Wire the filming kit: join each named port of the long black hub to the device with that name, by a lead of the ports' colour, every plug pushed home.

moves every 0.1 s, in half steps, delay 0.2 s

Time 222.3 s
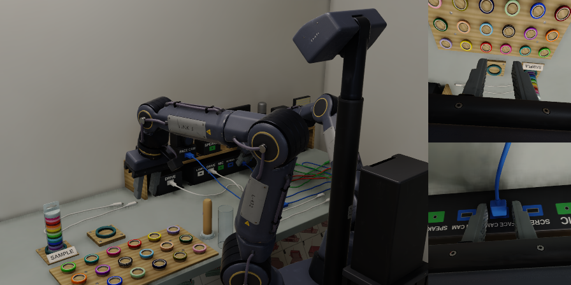C520 R528688722464581547421501439031e590611635 L458639547481595525421500439032e531580484

R515476479 L492512526503510502500
R525462461 L486524549507520505500
R530448446498500499500 L480534571508528506500
R529442430497500498500 L476540588508536506500
R525442418493500495500 L472544600511538505500
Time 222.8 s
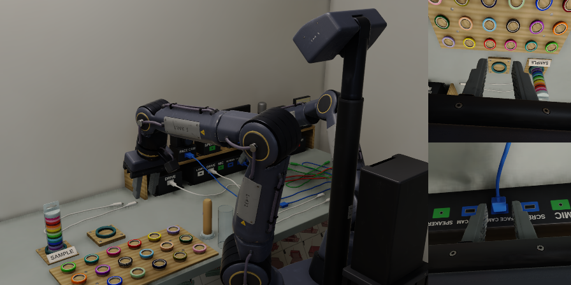C520 R532682717464581547421501439031e595603628 L456643555482594529415500447032e520579484

R519442406492500494500 L470546603514540505500
R516442397490498493500 L470548606514542505500
R515444391488498492500 L471546602514540505500
R513444390488500492500 L472546604512540504500e364552542
R513446390488500492500 L472546604513540502500e368564550
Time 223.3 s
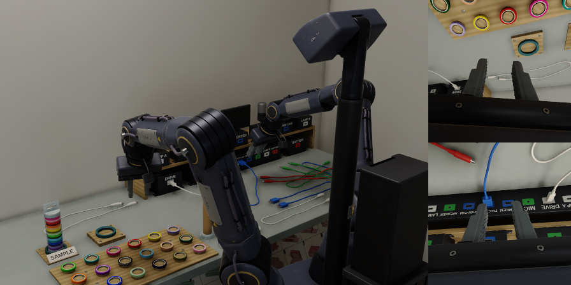C520 R537667694468585542421501438031e603588610 L448655581492590543402500480032e486585490

R513446390488500492500 L470548603514542500500
R514444388488500492500 L470548603514542500500
R513444390488500492500 L470548603514540500500
R513444390488500492500 L470546603513540499500
R513444390487498491500 L469548605513542499500
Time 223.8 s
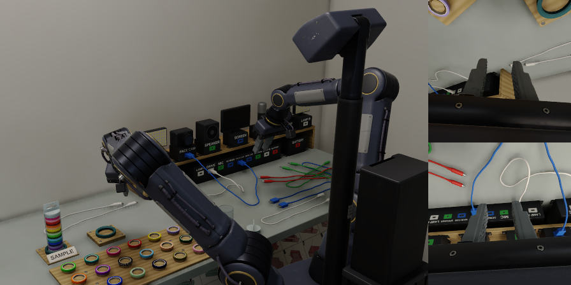C520 R541653665474590534421500439031e614582593 L441667608509585553401501516032e456604506

R512450399488498492500 L468546602514540497500
R511456410490500493500 L471546599512538496500
R508466435495500494500 L474542587509534497500
R506478460495500497500 L479534573508528496500
R504488476497500498500 L483526559507522497500
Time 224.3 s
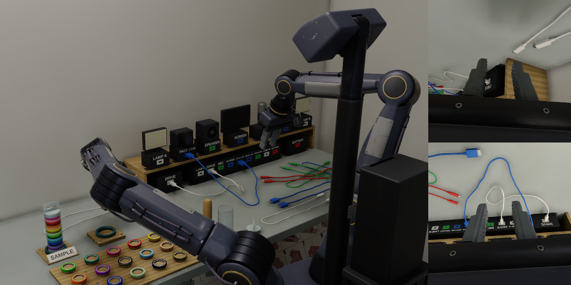C520 R543641640479594526421500438031e623582583 L433680635531578554413500550032e445632533

R502494487 L490518542506516499500
L494510523503510499500
R501498498 L496504509
hold
hold
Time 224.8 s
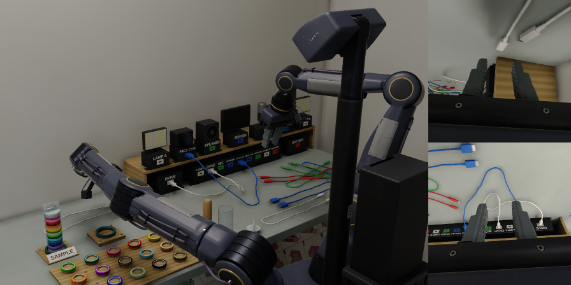C520 R544639636481595525421500438031e624582583 L429686646542575551423500563032e451646553

L502498497
hold
hold
hold
hold
